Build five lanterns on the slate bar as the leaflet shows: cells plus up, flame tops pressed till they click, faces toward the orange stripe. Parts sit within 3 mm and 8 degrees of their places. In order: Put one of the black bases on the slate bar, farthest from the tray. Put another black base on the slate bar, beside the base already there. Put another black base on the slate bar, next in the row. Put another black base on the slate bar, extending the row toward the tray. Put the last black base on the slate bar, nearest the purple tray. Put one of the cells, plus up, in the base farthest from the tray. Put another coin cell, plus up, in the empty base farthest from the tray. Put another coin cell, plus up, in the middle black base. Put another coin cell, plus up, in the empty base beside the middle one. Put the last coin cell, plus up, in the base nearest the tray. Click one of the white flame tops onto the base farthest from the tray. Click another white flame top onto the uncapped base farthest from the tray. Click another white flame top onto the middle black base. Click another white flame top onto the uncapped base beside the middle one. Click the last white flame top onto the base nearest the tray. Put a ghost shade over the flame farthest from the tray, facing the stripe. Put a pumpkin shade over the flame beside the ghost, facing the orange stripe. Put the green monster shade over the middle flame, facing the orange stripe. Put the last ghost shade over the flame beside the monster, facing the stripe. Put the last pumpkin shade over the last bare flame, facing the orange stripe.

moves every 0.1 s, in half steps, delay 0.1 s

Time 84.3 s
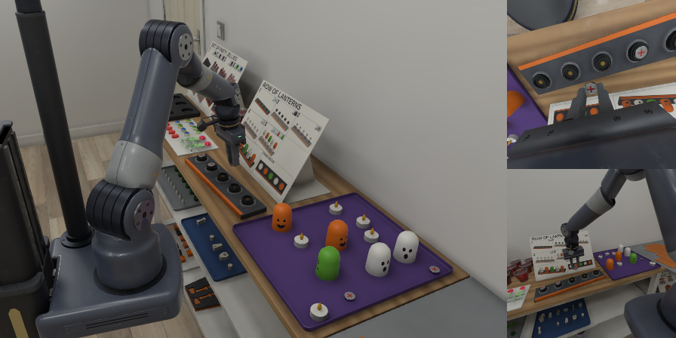C529 R484665553510599505448501585023e452559487

R473516513
R487514504
R494512501
R497510499
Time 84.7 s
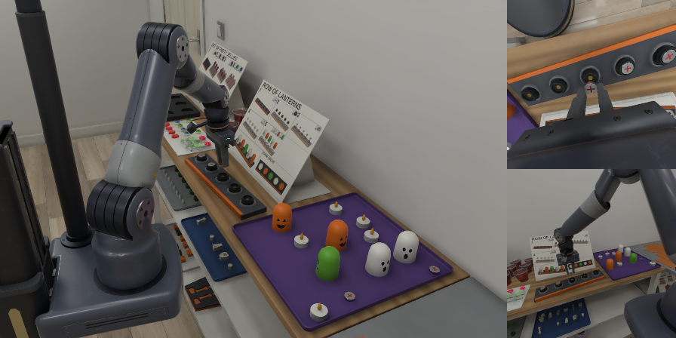C529 R479669555510599505448501585023e451560489

hold
R501500497
hold
hold
hold
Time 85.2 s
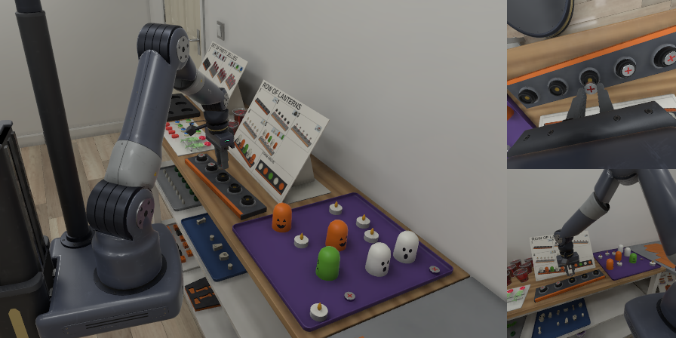C529 R479670555510599505448501585023e451561490

R503508496
R503520496
R504526498
R502526499
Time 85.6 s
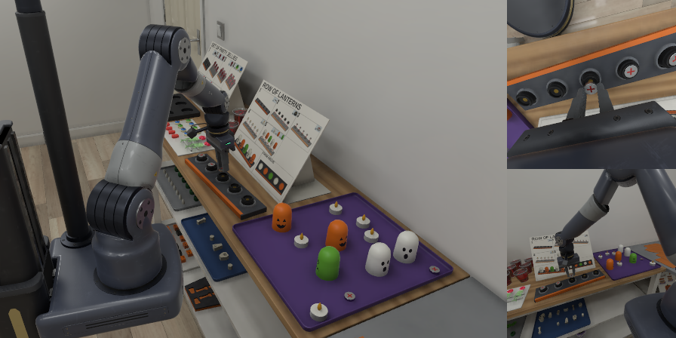C529 R479674555510599505448501585023e452562491

R499520498
R498512496
R499504498
hold
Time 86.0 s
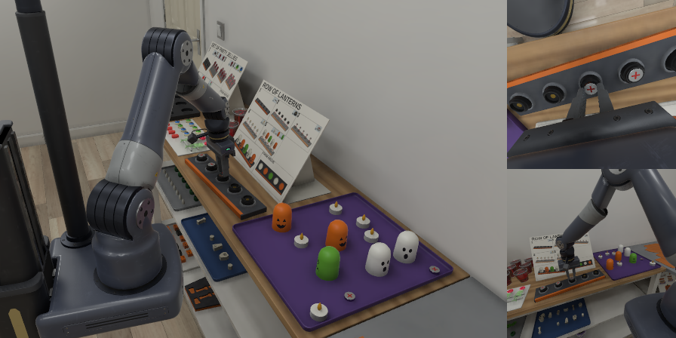C529 R479677555510599505447501585023e453563493

hold
hold
R499500498500500500510
hold
hold
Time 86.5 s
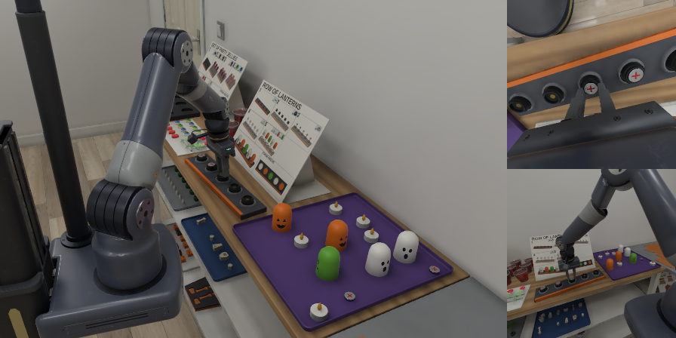C529 R479677556510599505447501585033e453564493

hold
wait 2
R502482495
R505464488
R520450468
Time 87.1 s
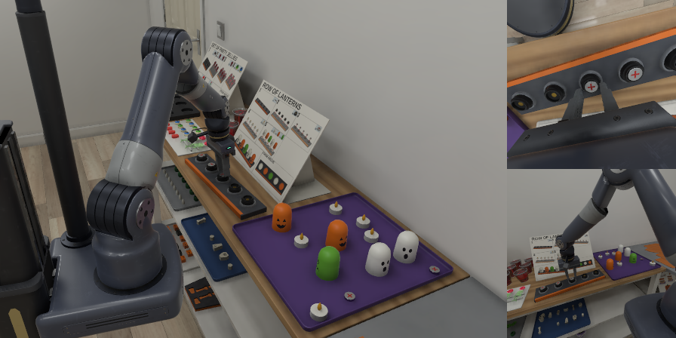C529 R480674555510599505448501585033e452562491

R536450442
R549456423501500502500
R555468413499502503500
R560476408
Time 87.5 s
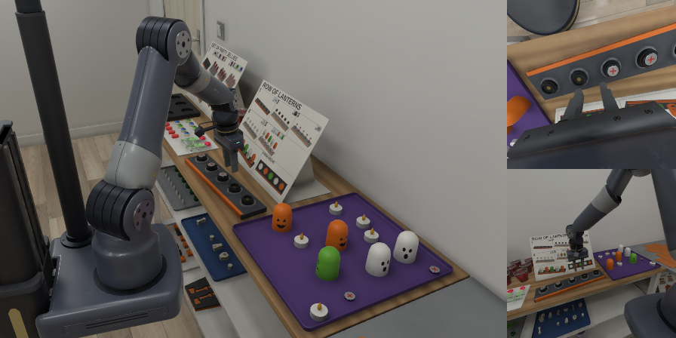C529 R488665542509599506448500585033e453556481

R559484407498502501505
R557488407498502501500
R559490407496502502500
R559492407496502502500
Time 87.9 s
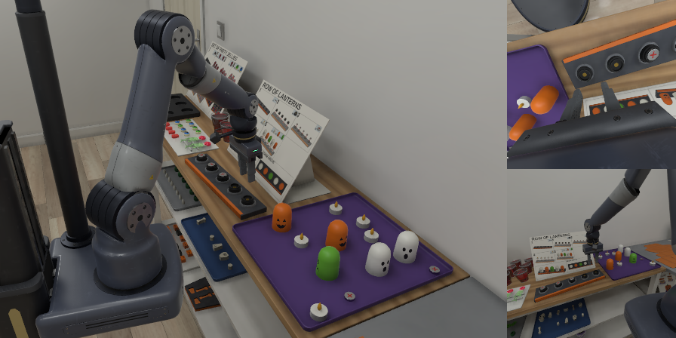C529 R501662522508600504449500586038e456551469

R559494407499502503500
R558496405499504503500
R559496407
R559498407496502502500
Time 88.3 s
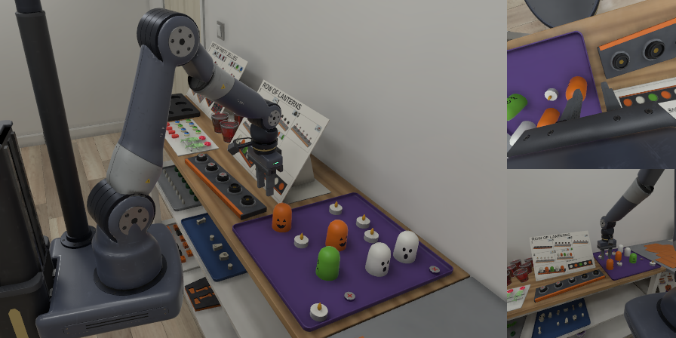C529 R513661501506600503451500587038e460549460

R559498407496502502500
R561500406
R559500407498502501500
R559500407496504502500
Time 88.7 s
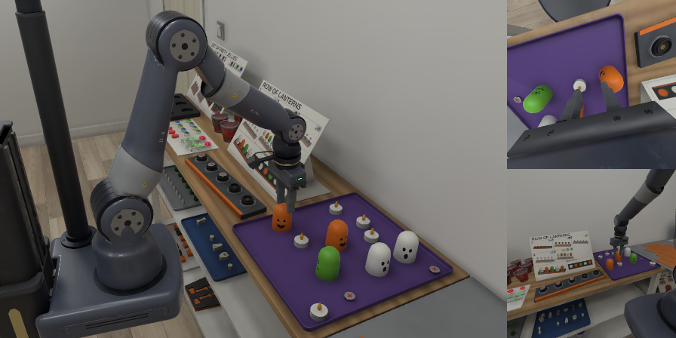C529 R528661479504600502452500588038e466549451

R559500407
R559500407498502501500
R560500408498502501500
R560502408496502502500
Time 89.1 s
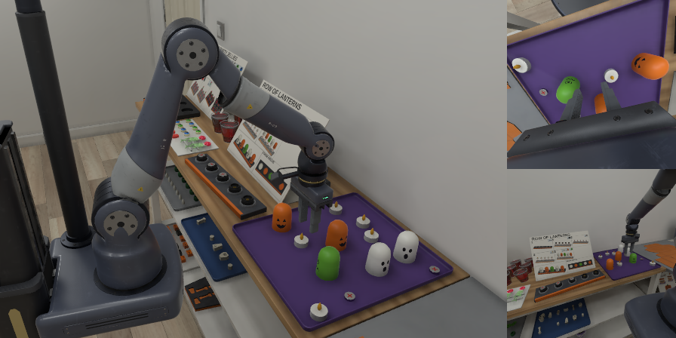C529 R541661458503600501454500589038e474552445

R560504408496502502500
R560512408498502501500
R555524413498502501500
R549542423
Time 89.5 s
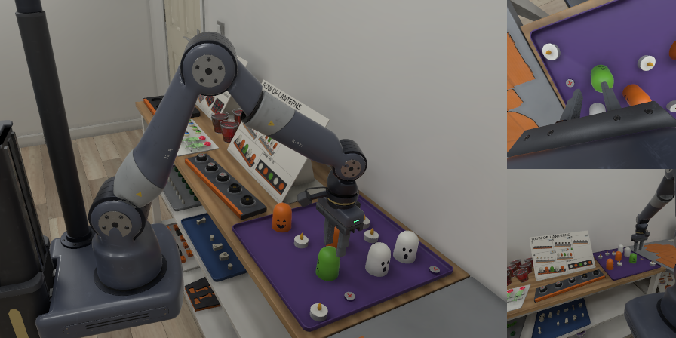C529 R552663441501600500455501589038e481556440

R540558436
R525562459
R510552484
R502538495
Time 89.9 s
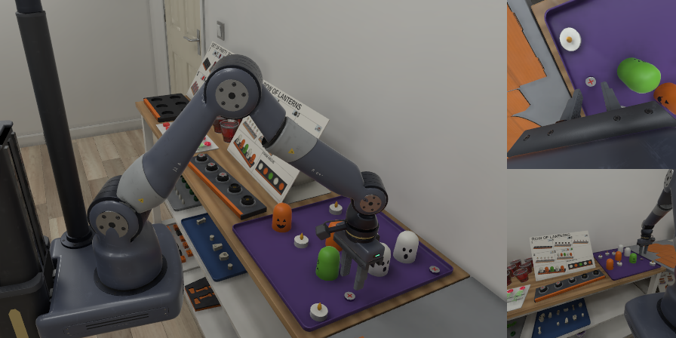C529 R560676429500600499455501589038e494565433

R499526498
R498516501500502500500
R498510501
hold
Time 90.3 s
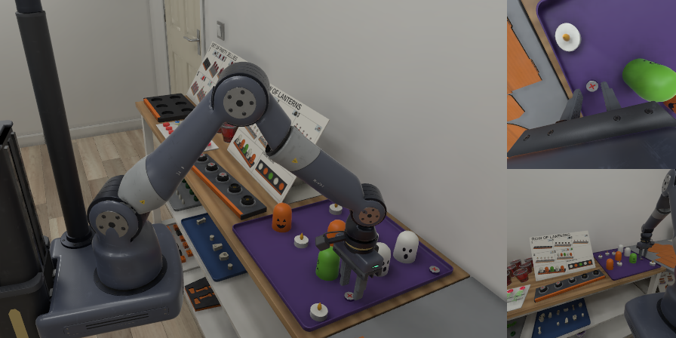C529 R560681429500600499456501590038e496567433

hold
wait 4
R500510500
R501520502
R500522500
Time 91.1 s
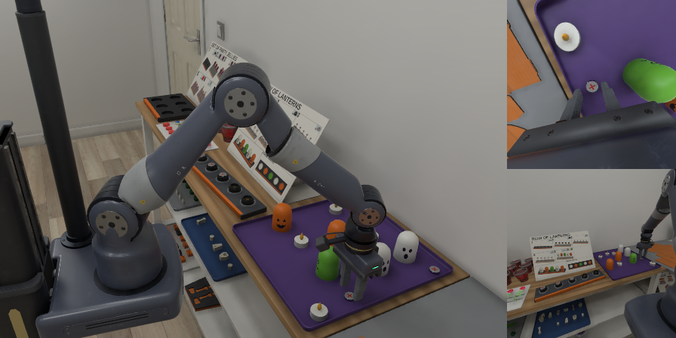C529 R560682429500600499456501590038e497569433

R498514501
R497506499
hold
hold
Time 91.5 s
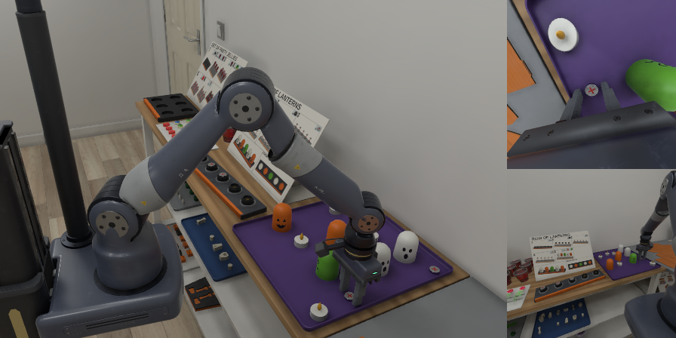C529 R560685429500600499456501590038e498570433

R500498500500500500479
hold
R497500499
R497500499
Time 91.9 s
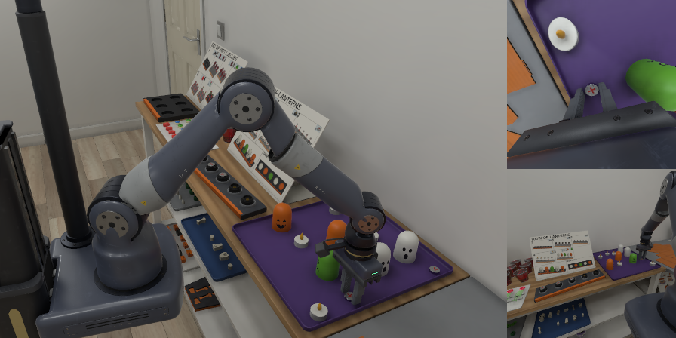C529 R560685429500600499456501590025e499570433

hold
hold
R498484501
R498464501
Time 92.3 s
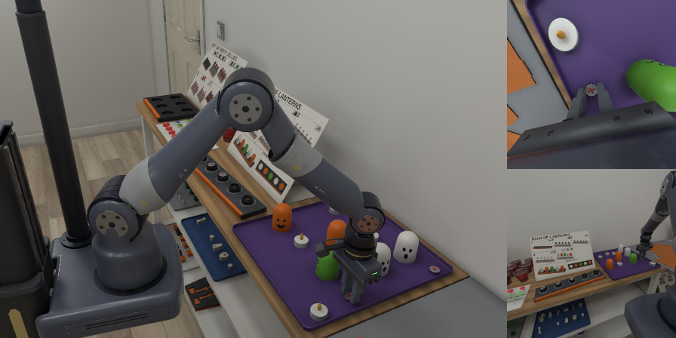C529 R560685429500600499456501590023e499570433

R495436507
R488420517
R476418536500498500500
R461430557
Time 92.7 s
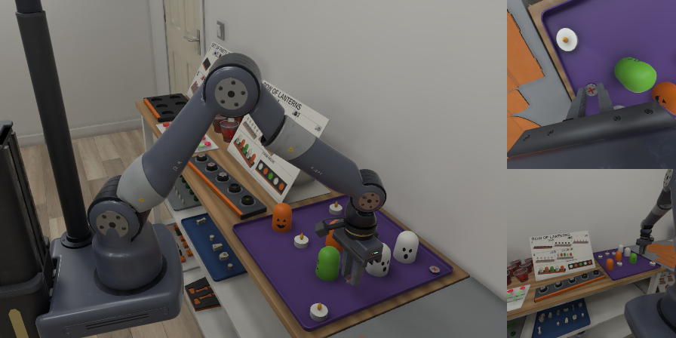C529 R558671432501600499456501590023e492564434

R450448576500498500500
R445468583
R441482584503496501500
R440492587
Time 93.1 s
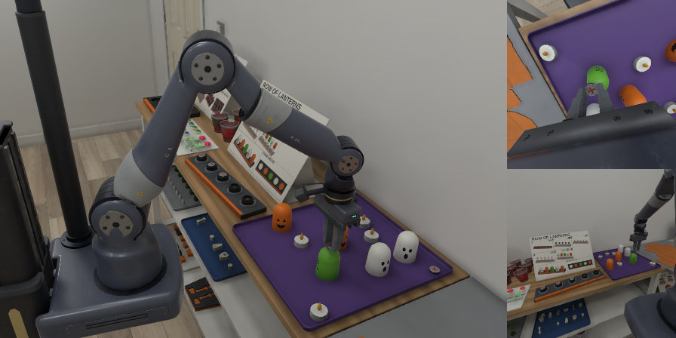C529 R548661449501600499454501589023e480555441

R442496586500498500500
R442498586500498500500
R440498587
R440500587503498501500
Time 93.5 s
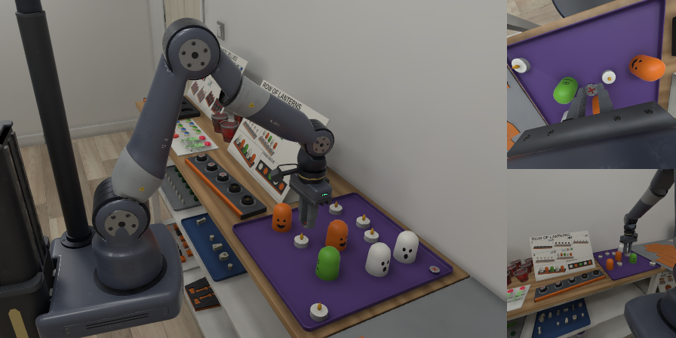C529 R535661468501600499452501588023e472551448

R440500587503496501500
R441500584
R442498586500498500500
R442500586500498500500
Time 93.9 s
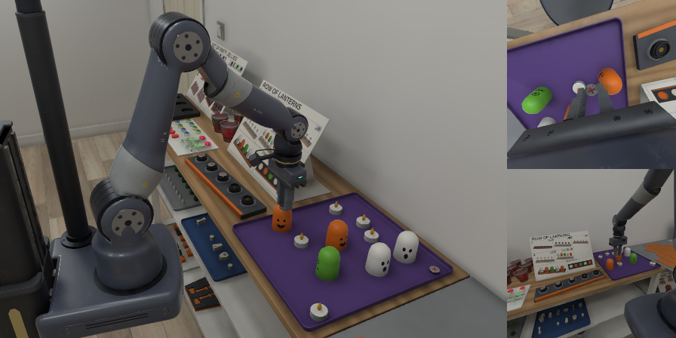C529 R522661487501600500451501587023e466550454

R439502585501496502500
R440502587
R442502586
R441504584502498499500
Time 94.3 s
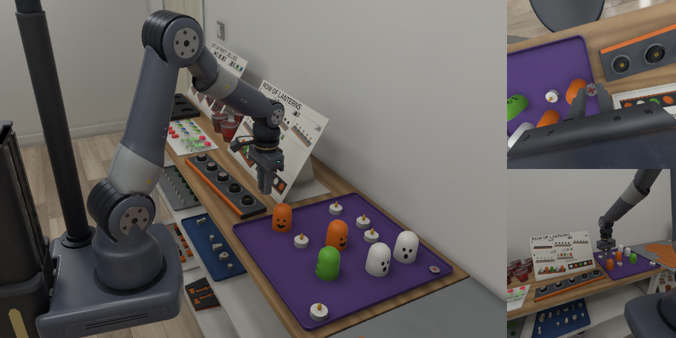C529 R508662509501600499449501586023e461550464

R441506584502496499500
R443508584
R445514583501498502500
R449518574
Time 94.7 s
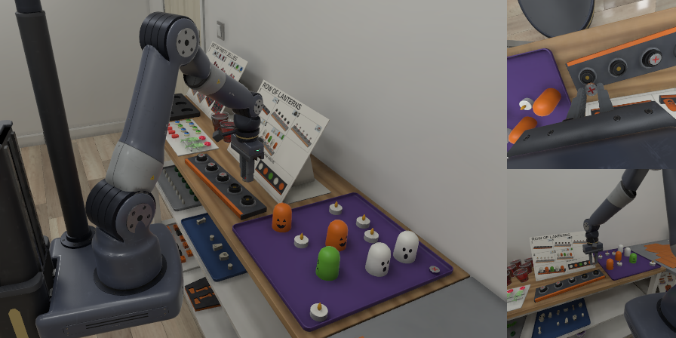C529 R497663525502600499448501585023e458552471

R459518558
R472518538
R484518521
R492516511
